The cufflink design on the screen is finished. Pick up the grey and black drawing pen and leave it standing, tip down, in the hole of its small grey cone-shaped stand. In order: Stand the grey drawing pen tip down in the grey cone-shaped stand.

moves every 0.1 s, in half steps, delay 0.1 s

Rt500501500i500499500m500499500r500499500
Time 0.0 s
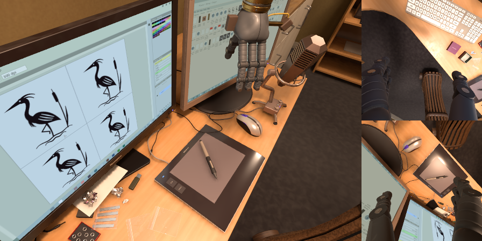C545 R538576377500600500518500402126t500425645i523574647m500574647r477574647e591487437 L481579206500600500482500598126t500576645i523426647m500426647r477426647e564536221

R500510503503492506500t500509500i500491500m500491500r500491500e513526501
R500524506509478514500t500512500i500488500m500488500r500488500e520540502
R499532504512470520500t500511499i500489499m500489499r500489499e533562501 L501498501
R497532500512470522500t500508499i500490499m500490499r500490499e548588496
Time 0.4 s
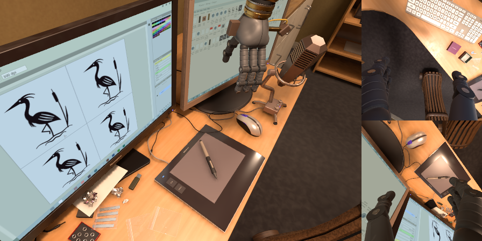C545 R538578378495600503525504403116t500432646i523565647m500565647r477565647e594492437 L481579206500600500482500598126t500576645i523426647m500426647r477426647e564536221

R497530497512472522500t500507500i500489500m500489500r500489500
R497528492513472527500t500506500i500488500m500488500r500488500
R494524483513472529500t500507500i500488500m500488500r500488500
R492520479515474531500t500507500i500488500m500488500r500488500
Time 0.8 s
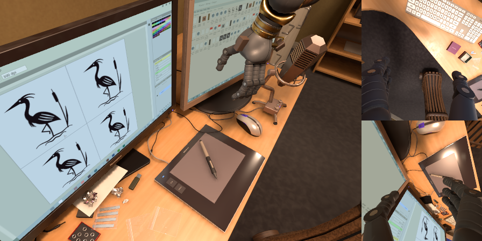C545 R537586377476597509545519413094t500441645i523552647m500552647r477552647e606512435 L481579206500600500482500598126t500576645i523426647m500426647r477426647e564536221

R493514482516478532500t500508499i500488500m500488500r500488500
R493508482518484531500t500509499i500488500m500488500r500488500
R491504483518488528500t500510500i500495500m500495500r500495500
R488504489519490526500t500511500i500495500m500495500r500495500
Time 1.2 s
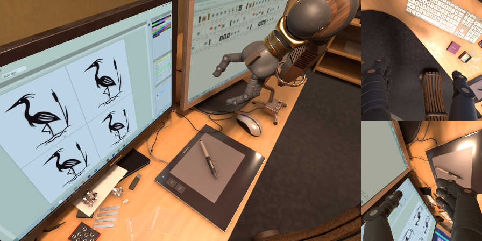C545 R534589372450586514552542426069t500450645i523537647m500537647r477537647e626536422 L481579206500600500482500598126t500576645i523426647m500426647r477426647e564536221

R484504493522494524500t500511500i500496500m500496500r500496500
R483506495524496521500t500511500
R482508496527496521500t500506500i500496500m500496500r500496500
R477514500534496516500i500499500m500499500r500499500
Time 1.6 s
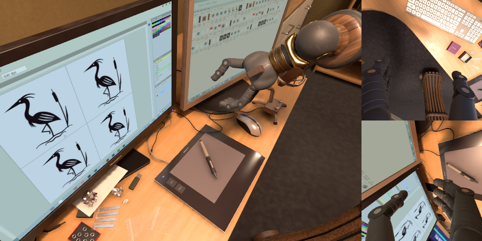C545 R530590371436572525546563437053t500462645i523533647m500533647r477533647e642554399 L481579206500600500482500598126t500576645i523426647m500426647r477426647e564536221

R473520502540494510500t500506499i500497499m500497499r500497499
R467524499544492509500t500501500i500501500m500501500r500501500
R459532494551490505500t500502500i500501500m500501500r500501500
R453540485558486497500t500501500
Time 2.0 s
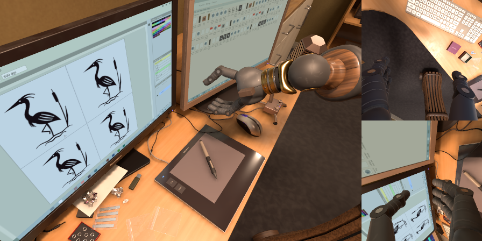C545 R523595371429556542543582463048t500465645i523531646m500531646r477531646e648564371 L481579206500600500482500598126t500576645i523426647m500426647r477426647e564536221

R449540476559482493500
R447536469559480490500
R447534463558478489500
R445532459556476487500
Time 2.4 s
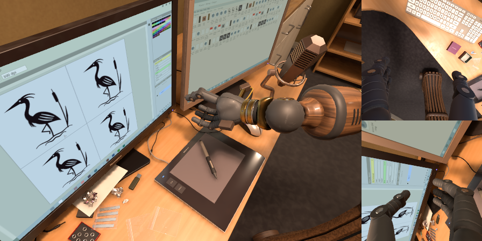C545 R511603365425539553551586510048t500466645i523532646m500532646r477532646e641570350 L481579206500600500482500598126t500576645i523426647m500426647r477426647e564536221

R445528456555474489500
R444526455555474489500
R444526455556474487500
R445526453555474486500
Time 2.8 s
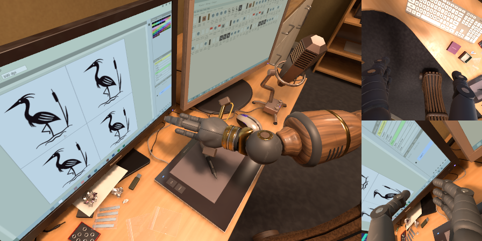C545 R500608357418525552552570549048t500466645i523532646m500532646r477532646e629572341 L481579206500600500482500598126t500576645i523426647m500426647r477426647e564536221

R447526454553474488500
R448524459552474489500
R451522467548476491500
R456520474542480493500
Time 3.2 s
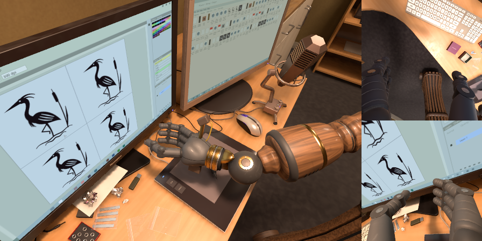C545 R486615345410511542543533584048t500466645i523532646m500532646r477532646e617573338 L481579206500600500482500598126t500576645i523426647m500426647r477426647e564536221

R460516487534486496500
R463512498524490498500
R466506509511496497500
R473500516
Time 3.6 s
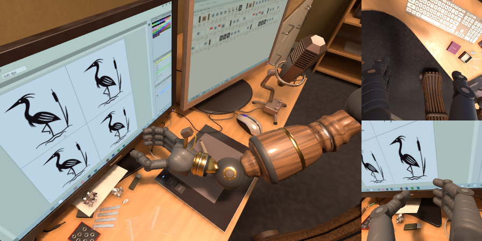C545 R477618343406505535535511593048t500466645i523532646m500532646r477532646e605573340 L481579206500600500482500598126t500576645i523426647m500426647r477426647e564536221

R478498517500500500500
R481500517500498500500
R481500520500494500500
R471498527499490501500
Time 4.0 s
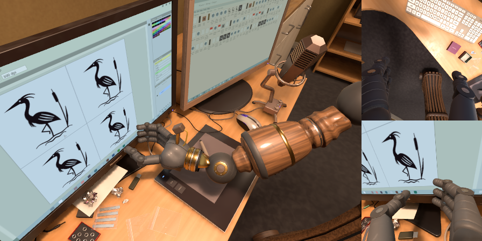C545 R474618346406506534535510593048t500466645i523532646m500532646r477528644e600572342 L481578205500600500482500598126t500576645i523426647m500426647r477426647e564536221

R461498535499486501500r500506503
R453496541500484503500r500510505
R450494543501482501500i500505503m500503501r500512505
R454494539500484500500i500505503r500512505 L494502503
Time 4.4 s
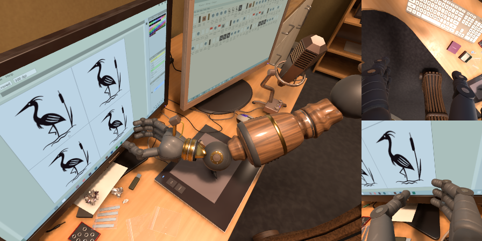C545 R470619352404505526526510596048t500466645i523530646m500531646r477527645e599572348 L481578205500600500482500598126t500576645i523426647m500426647r477426647e564536221

R465494533499486501500r500512504
R469494529500486503500r500513504
R465494528500488503500i500506501r500516504
R465494525499490501500i500507501r500518504
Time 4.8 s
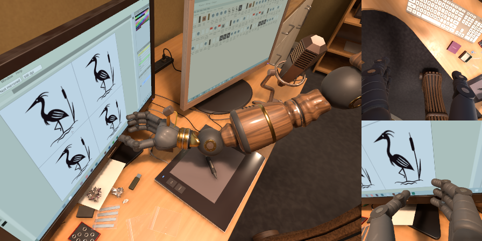C545 R466619357402506518518510598049t500466645i523529646m500532647r477525645e596572355 L482578205500600500482500598126t500576645i523426647m500426647r477426647e564536221

R472494518r500519504
Ri500501500r500516503
Ri500499500r500517504
R485494505r500518503
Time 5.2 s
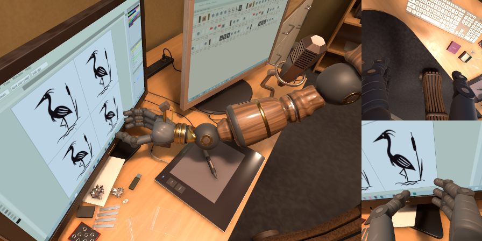C545 R464619359401507515516511598049t500466645i523534647m500532647r477529646e594571357 L481578205500600500482500598126t500576645i523426647m500426647r477426647e564536221

R482494507r500518503
R476494513502494504500r500518503
R469494518502490504500r500519503
R464494521500490503500
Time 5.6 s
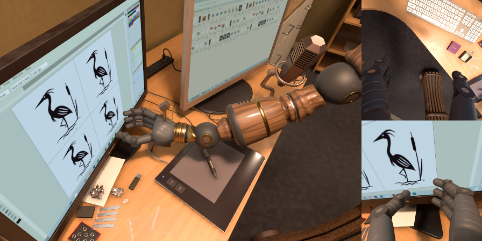C545 R464619360401507514514510598049t500466645i523532647m500532647r477528645e594571358 L482578205500600500482500598126t500576645i523426647m500426647r477426647e564536221

R461494521500490503500r500522504
R462494516r500523504
R466494512i500501500r500524504
Rr500524504
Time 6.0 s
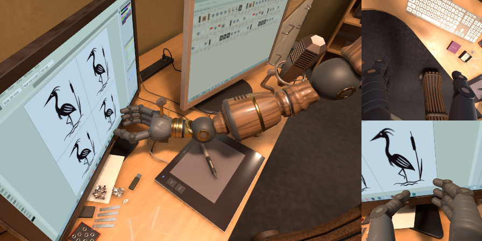C545 R461619362401507510511510599049t500466645i523532647m500532647r477529645e591570360 L482578205500600500482500598126t500576645i523426647m500426647r477426647e564536221

R477494506r500524504
R492494503r500524503
R506494506502498504500t500505500i500495500m500495500r500504502
R524494518503504506500r500490499
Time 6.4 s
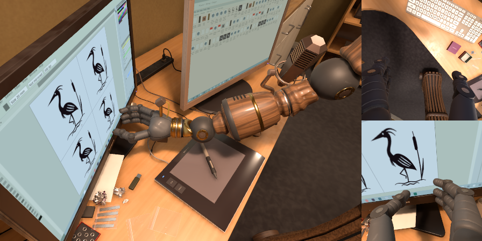C545 R461619362401507510511510599048t500466645i523532647m500532647r477542649e591570361 L481579205500600500482500598126t500576645i523426647m500426647r477426647e564536221

R542494532504514507500i500495500m500495500r500494498
R549492553510530507500t500505500i500495500m500495500r500492498 L503498500
R544490570514544505500t500505500i500495500m500495500r500493499
R533492576516552498500t500505500r500494499
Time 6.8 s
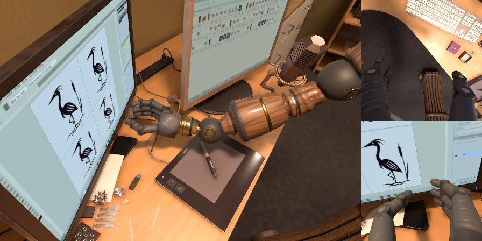C545 R469617372404502526527505596037t500471645i523526647m500526647r477533647e598571362 L481579206500600500482500598126t500576645i523426647m500426647r477426647e563536221

R520490575513556493500r500495500
R509486569508554489500r500495500
R504484562505548486500t500503500i500498500m500498500r500498500
R504482556504540484500t500500501i500499500m500500501r500497500
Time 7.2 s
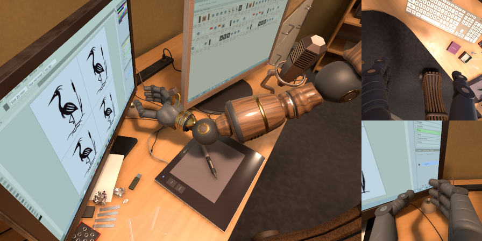C545 R473615387419503558558496581030t500475645i523523647m500523647r477526647e595571360 L480579206500600500482500598126t500576645i523426647m500426647r477426647e564536221

R504484551504532484500t500499500m500501500r500498500 L503498500
R505488541501524487500t500499500i500501500m500501500
R506492531501518490500
R502494516
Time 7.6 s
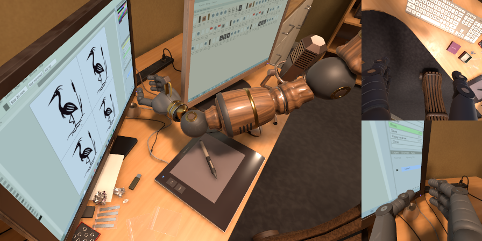C545 R475612399436509576575486564030t500475645i523522647m500523647r477524647e589569360 L481579206500600500482500598126t500576645i523426647m500426647r477426647e564536221

hold
hold
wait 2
R501502501 L500502500
R501512501e500512500 L500510500e500512500
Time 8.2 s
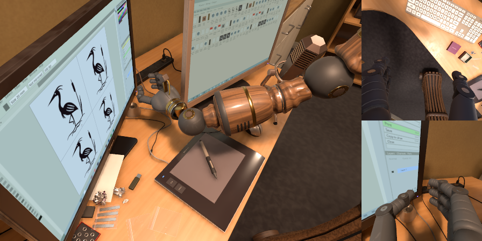C545 R475612401439510579577484561030t500475645i523523647m500523647r477523647e588569360 L481579206500600500482500598126t500576645i523426647m500426647r477426647e564536221

R500526500e500528500 L501526499e500528500
R501540499e499538499 L501540499e500540500
R500550500e494538497 L500550500e501542501
R500546500e494538497 L500548500e501542501
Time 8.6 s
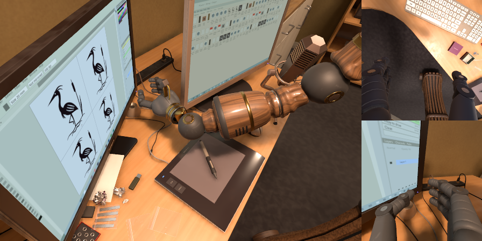C545 R475616401439510579577484561030t500475645i523523647m500523647r477523647e587574360 L481583205500600500482500598126t500576645i523426647m500426647r477426647e564542221

R500540500e499538499 L501540501e500540500
R500536500e499538499 L501536501e500538500
R500534500e500538500 L501534501e500538500
R500534500e503540500 L500534500e500538500
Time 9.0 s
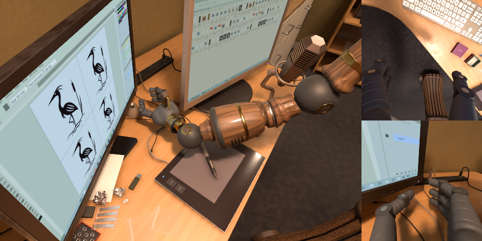C545 R475628401439510579577484561030t500475645i523523647m500523647r477523647e587582360 L481595206500600500482500598126t500576645i523426647m500426647r477426647e564551221

R500526500e509542503 L500526500e497536500
R500510500e506526503 L500510500e497522500
hold
R503498500
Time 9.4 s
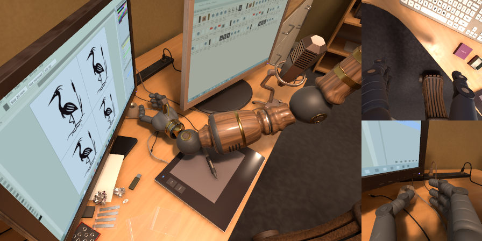C545 R475633401439510579577484561030t500475645i523523647m500523647r477523647e588590360 L481600206500600500482500598126t500576645i523426647m500426647r477426647e564558221

hold
hold
R486504509
R471506519
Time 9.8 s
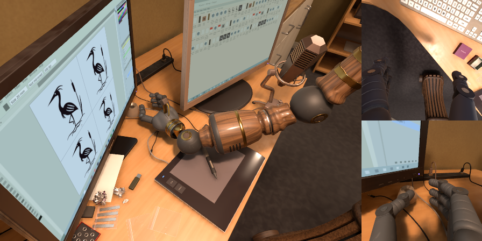C545 R475633401439510579577484561030t500475645i523523647m500523647r477523647e588590360 L481600206500600500482500598126t500576645i523426647m500426647r477426647e564557221

R464506523
R464508523
R469506520
R478502515
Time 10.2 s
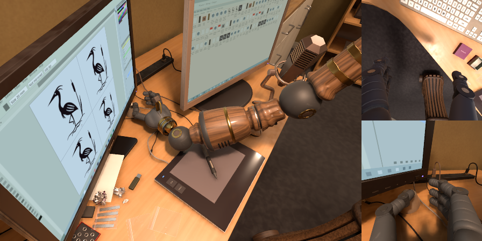C545 R468635406439509579577484561030t500475645i523523647m500523647r477523647e578586361 L481600206500600500482500598126t500576645i523426647m500426647r477426647e564557221

R489504509
R496510504
R499512501
R503514500
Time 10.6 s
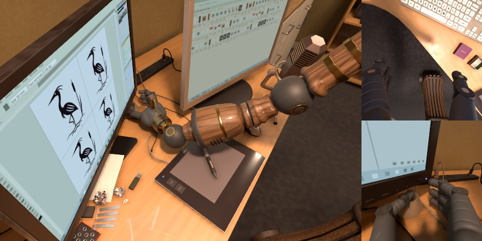C545 R464635408439509579577485561030t500476645i523523647m500523647r477523647e572583361 L481600206500600500482500598126t500576645i523426647m500426647r477426647e564557221

R508514500
R516514498
R524512495t500498501
R528510497
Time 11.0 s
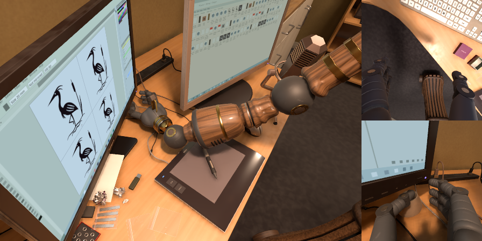C545 R465636408439509579578486562029t500477644i523523647m500523647r477523647e573584361 L481600205500600500482500598126t500576645i523426647m500426647r477426647e564557221

R530510495
R531510494
R528512494
R523510497
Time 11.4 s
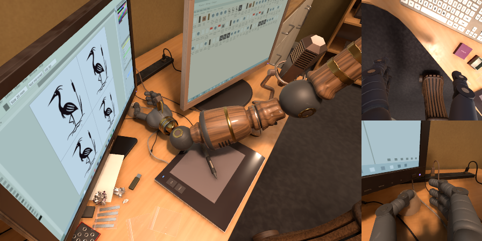C545 R470636407439509579578486561031t500474646i523523647m500523647r477523647e580587362 L481600205500600500482500598126t500576645i523426647m500426647r477426647e564557221

R514510497t500501499
R507506498
R507498498499500501500
R506486497494500506500
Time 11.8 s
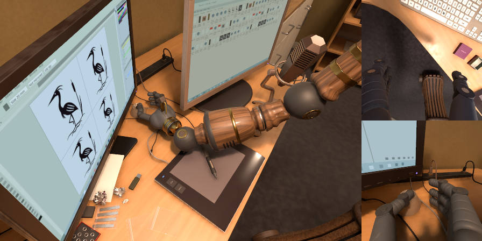C545 R473636406439509579578485561031t500475645i523523647m500523647r477523647e583588362 L481600206500600500482500598126t500576645i523426647m500426647r477426647e564557221

R507468487490502513500
R509454476486504520500
R511454466484504523500
R511462463483502520500
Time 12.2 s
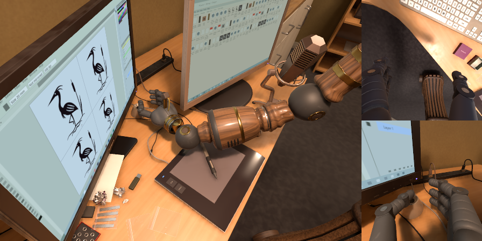C545 R474631404439510579579495561030t500475645i523523647m500523647r477523647e588590362 L481600206500600500482500598126t500576645i523426647m500426647r477426647e564557221

R507478476490500513500
R503492494
hold
hold
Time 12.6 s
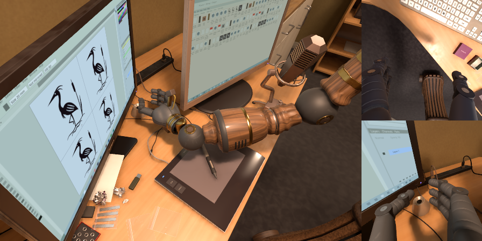C545 R476624398439510579579511560030t500475645i523523647m500523647r477523647e592591361 L481600206500600500482500598126t500576645i523426647m500426647r477426647e564557221

R508500474489506500500
R516500449473512502500
R524502443460518504500
R531504447453526505500
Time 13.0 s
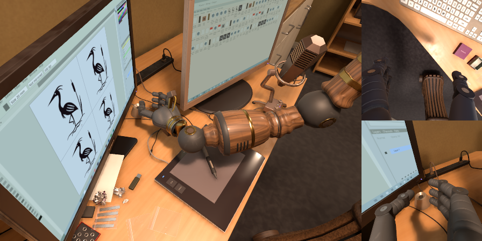C545 R477625393443517580582517555030t500475645i523523647m500523647r477523647e593592357 L481600206500600500482500598126t500576645i523426647m500426647r477426647e564557221

R540504452449528504500
R550502457445528503500
R560502458443528498500
R566500458445526494500
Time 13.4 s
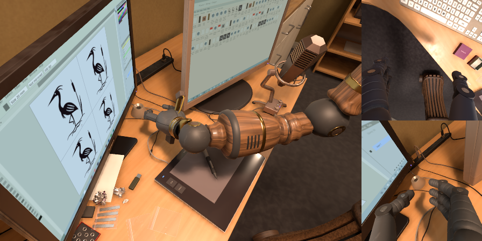C545 R487626382458547578590536527030t500475645i523523647m500523647r477523647e596593351 L480600206500600500482500598126t500576645i523426647m500426647r477426647e563557221

R571500455443520490500 L503498500
R574502449442514486500 L501500499
R577502446444504480500
R578502447446494476500
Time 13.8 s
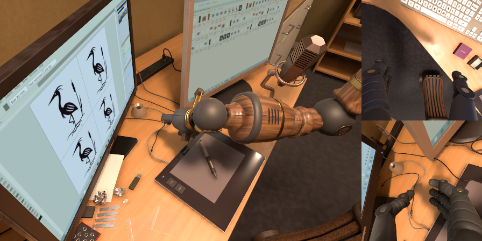C545 R503627370473579555594534496030t500475645i523523647m500523647r477523647e602594354 L481600206500600500482500598126t500576645i523426647m500426647r477426647e564558221

R574502455449486473500
R566504463457480473500
R553508476466480475500
R539512488471482478500 L499500501
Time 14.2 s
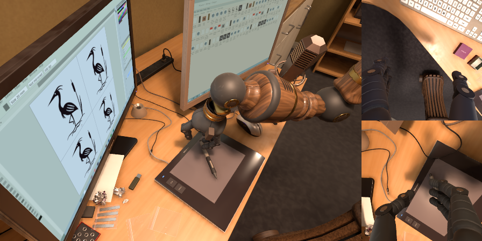C545 R519628359487597519599514497030t500475645i523523647m500523647r477523647e607593367 L481600206500600500482500598126t500576645i523426647m500426647r477426647e564558221

R527518498478486482500
R517520502484492488500
R509512503490496493500
hold
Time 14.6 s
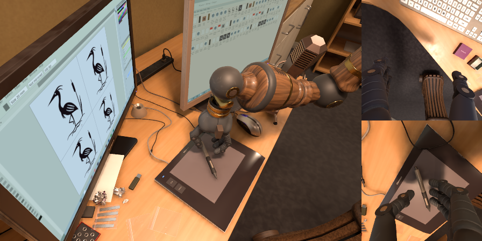C545 R526632357499600502600501506030t500475645i523523647m500523647r477523647e608590378 L481600206500600500482500598126t500576645i523426647m500426647r477426647e564558221

R501500501
L504498498
L500498500
R500500500
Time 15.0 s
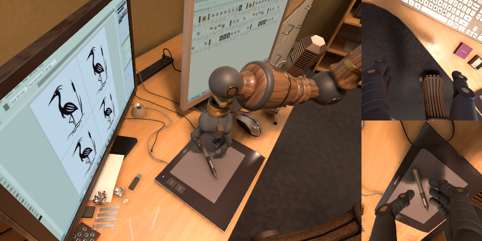C545 R526632357500600500600500507030t500475645i523523647m500523647r477523647e608590380 L481600205500600500482500598126t500576645i523426647m500426647r477426647e564558221

R497502500 L496500502
hold
R499498501
R501498501 L503498500
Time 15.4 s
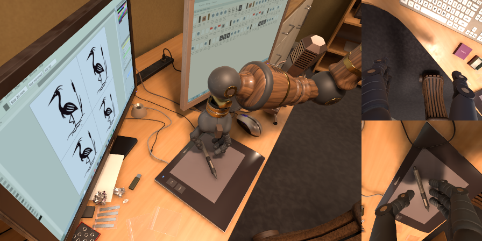C545 R526633357500600500600500507030t500475645i523523647m500523647r477523647e607590379 L480600206500600500482500598126t500576645i523426647m500426647r477426647e564557221

L503500500
R501500499
R499508499500498500500t500501500i500499500m500499500r500499500
R499524499
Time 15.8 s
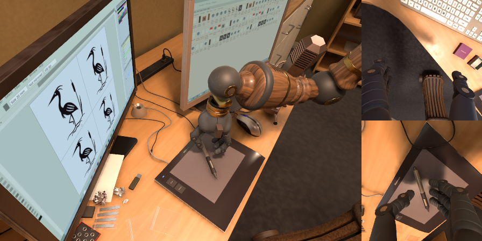C545 R526632357500600500600500507030t500475645i523523647m500523647r477523647e607590379 L481600206500600500482500598126t500576645i523426647m500426647r477426647e564558221

R499532499500498500500
R500528500 L500498500
R500520500
R503516500
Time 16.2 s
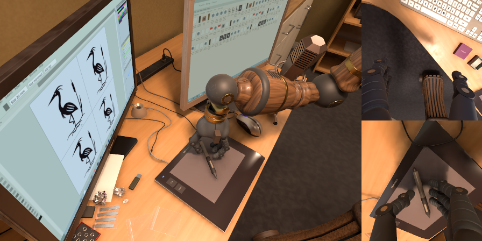C545 R526638357500600500600500508029t500476645i523523647m500523647r477522647e608590377 L481600206500600500482500598126t500576645i523426647m500426647r477426647e564558221

R501512499
R500512500
Rt500504500i500495500m500495500r500495500
R501512501 L499500501
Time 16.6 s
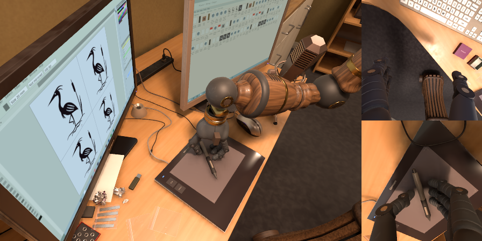C545 R526640357500600500600500508029t500476645i523522646m500522646r477522646e609591377 L481600206500600500482500598126t500576645i523426647m500426647r477426647e563557221

L499502499
Rt500504500i500496500m500496500r500496500
Rt500504500i500496500m500496500r500496500
R503512500t500504500i500496500m500496500r500496500 L499498501
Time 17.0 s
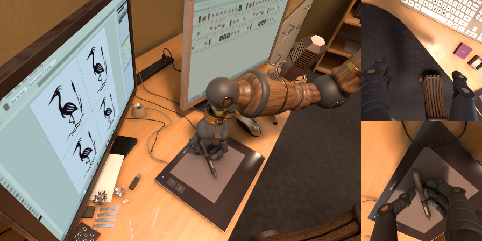C545 R526640357500600500600500509022t500478645i523518646m500518646r477518646e609591377 L481600205500600500482500598126t500576645i523426647m500426647r477426647e564558221

Rt500504500i500496500m500496500r500496500
Rt500504500i500496500m500496500r500496500
Rt500504500i500496500m500496500r500496500 L497500503
R504512501t500499500i500496500m500496500r500496500
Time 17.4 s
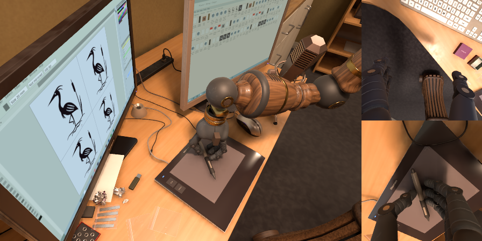C545 R525640356499600500600501509016t500480645i523514646m500514646r477514646e609591377 L481600205500600500482500598126t500576645i523426647m500426647r477426647e564558220

Ri500496500m500496500r500496500
Ri500496500m500496500r500496500
Ri500496501m500496501r500496501
Rt500499501 L501500501
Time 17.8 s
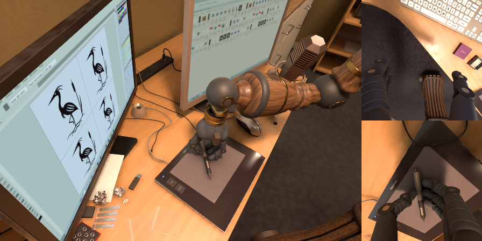C545 R525640356499600500600501509012t500480644i523510646m500510646r477510646e609591377 L481600206500600500482500598126t500576645i523426647m500426647r477426647e563557221

R503512500t500499501i500496501m500496501r500496501 L501498501
Rt500502500i500500499m500501500r500501500 L497500500
Rt500506498i500499499m500499499r500499499 L493502502
R499512501t500509497i500498498m500497498r500497498
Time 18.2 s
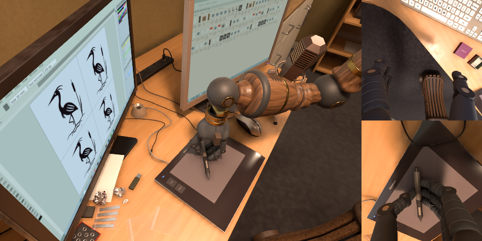C545 R526640356499600500600501509009t500479645i523505647m500506647r477506647e609591377 L482600205500600500482500598126t500576645i523426647m500426647r477426647e564557221

R501512501i500497499
Rr500496499
Ri500497499
hold
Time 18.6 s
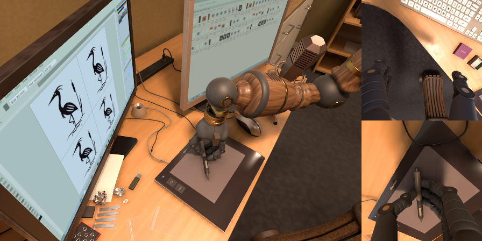C545 R525640356499600500600501509007t500481644i523505646m500506646r477506646e609591377 L481600206500600500482500598126t500576645i523426647m500426647r477426647e563557221

hold
R503504500
R503496500
R500484500 L500500500
R497470497i500496499
